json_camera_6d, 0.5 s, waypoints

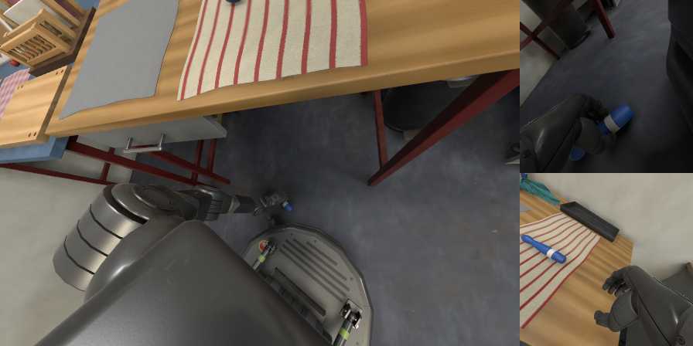R 193 -233 70, 17 26 95, 7 -97 25, 42, tips 15 18 124, 21 75 126, 4 75 126, -12 76 122, -27 78 109. L 134 164 956, 34 33 88, -79 60 8, 20, tips 15 -28 124, 20 -64 125, 4 -62 125, -13 -62 121, -27 -59 110. Base. Head 40 49. Camera 982, -33 -26 -91
{"right": {"position": [0.193, -0.233, 0.070], "rotation": [-0.983, -0.026, 0.183, 0.072, -0.966, 0.250], "gripper": 0.042, "thumb": [0.015, 0.018, 0.124], "index": [0.021, 0.075, 0.126], "middle": [0.004, 0.075, 0.126], "ring": [-0.012, 0.076, 0.122], "little": [-0.027, 0.078, 0.109]}, "left": {"position": [0.134, 0.164, 0.956], "rotation": [0.506, 0.725, -0.467, -0.793, 0.605, 0.079], "gripper": 0.020, "thumb": [0.015, -0.028, 0.124], "index": [0.020, -0.064, 0.125], "middle": [0.004, -0.062, 0.125], "ring": [-0.013, -0.062, 0.121], "little": [-0.027, -0.059, 0.110]}, "base": [0.000, 0.000, 0.000], "head": [0.701, 0.863]}

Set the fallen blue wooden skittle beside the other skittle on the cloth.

{"right": {"position": [0.193, -0.233, 0.071], "rotation": [-0.983, -0.026, 0.183, 0.072, -0.965, 0.250], "gripper": 0.042, "thumb": [0.015, 0.018, 0.124], "index": [0.021, 0.075, 0.126], "middle": [0.004, 0.076, 0.126], "ring": [-0.012, 0.076, 0.122], "little": [-0.027, 0.078, 0.109]}, "left": {"position": [0.130, 0.160, 0.945], "rotation": [0.506, 0.724, -0.468, -0.792, 0.605, 0.079], "gripper": 0.005, "thumb": [0.016, -0.041, 0.120], "index": [0.020, -0.057, 0.123], "middle": [0.005, -0.057, 0.123], "ring": [-0.013, -0.062, 0.121], "little": [-0.027, -0.059, 0.110]}, "base": [0.000, 0.000, 0.000], "head": [0.701, 0.863]}
